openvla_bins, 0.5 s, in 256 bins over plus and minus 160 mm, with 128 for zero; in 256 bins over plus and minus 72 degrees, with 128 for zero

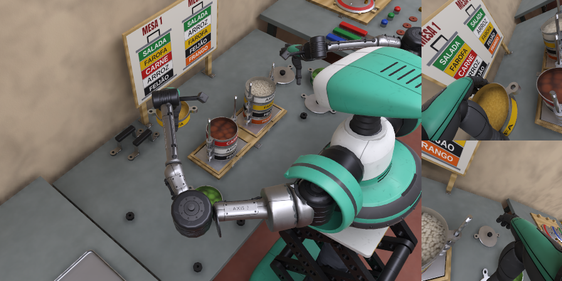R 297 -266 1560, -3 58 82, -28 -79 55, 96, tips 15 -31 112, 21 124 112, 4 124 113, -12 125 110, -29 121 89. L -115 -86 1340, 0 58 82, 8 81 -58, 96, tips 15 10 123, 21 -111 120, 4 -111 123, -13 -108 122, -28 -104 102. Base. Camera 1201, 0 -65 -76

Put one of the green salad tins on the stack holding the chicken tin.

204 112 196 127 163 170 255 128 128 128 128 128 128 128 128 128 128 128 128 128 128 128 210 94 119 128 94 87 241 128 128 128 128 128 128 128 128 128 128 128 128 128 128 128 128 128 128
